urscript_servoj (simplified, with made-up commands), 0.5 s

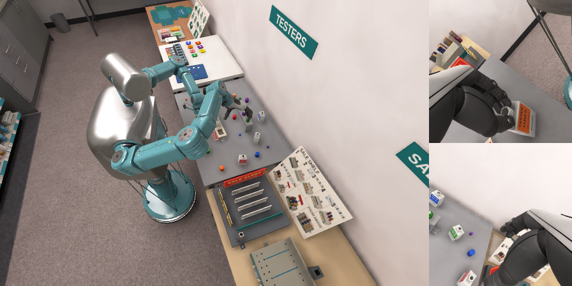R joints 122 10 -101 86 80 -77 78, 540 6 354, 0 0 -100, 100 0 0, 96, tips 15 -12 123, 21 106 124, 4 106 125. L joints 73 58 -94 125 81 -44 -24, 333 131 86, 0 0 -100, -7 100 0, 12, tips 15 -31 124, 24 -58 125, 6 -58 125. Torso joints 342. Base. Camera 380 -660 1114, 3 56 -83, 100 -9 -2
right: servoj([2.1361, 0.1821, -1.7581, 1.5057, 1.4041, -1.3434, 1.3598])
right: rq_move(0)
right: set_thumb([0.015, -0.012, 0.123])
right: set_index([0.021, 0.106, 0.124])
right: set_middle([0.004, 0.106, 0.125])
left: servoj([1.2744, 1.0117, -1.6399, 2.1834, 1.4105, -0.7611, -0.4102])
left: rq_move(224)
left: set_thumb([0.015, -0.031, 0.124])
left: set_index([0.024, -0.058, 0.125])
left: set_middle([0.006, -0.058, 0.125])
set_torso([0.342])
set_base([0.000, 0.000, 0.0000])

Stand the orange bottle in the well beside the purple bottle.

left: servoj([1.3527, 1.0886, -1.5756, 2.2882, 1.3958, -0.8199, -0.2006])
left: rq_move(255)
left: set_thumb([0.016, -0.045, 0.121])
left: set_index([0.023, -0.054, 0.123])
left: set_middle([0.006, -0.052, 0.123])
